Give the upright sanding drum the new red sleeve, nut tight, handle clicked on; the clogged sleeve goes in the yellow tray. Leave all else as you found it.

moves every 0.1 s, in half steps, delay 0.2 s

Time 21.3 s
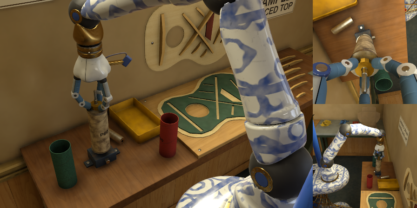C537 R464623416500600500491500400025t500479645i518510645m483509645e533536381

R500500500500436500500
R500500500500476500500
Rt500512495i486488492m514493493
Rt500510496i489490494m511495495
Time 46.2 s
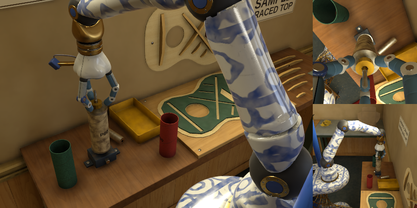C537 R464621416500600500553500585039t500472647i524514646m476514646e524535367

R500500500500610498500
R500498500500610498500
R500498500502610500500
R500500500502604500500
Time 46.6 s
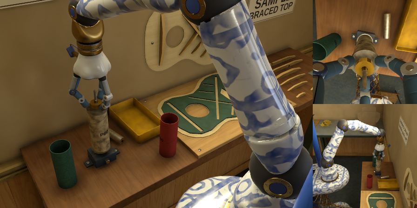C537 R464622416500600500598500517039t500472647i524514646m476514646e522535364

R500500500500566500500
hold
hold
R500500500500500500500
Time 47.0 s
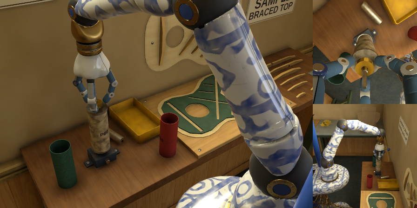C537 R464621416500600500587500450039t500472647i524514646m476514646e520536361

hold
Rt500503500i498499500m502499500
R502498500500498500500t500509500i493496500m507496500
R502498500500496500500t500507500i495497500m505497500
Rt500505498i494497498m506496498
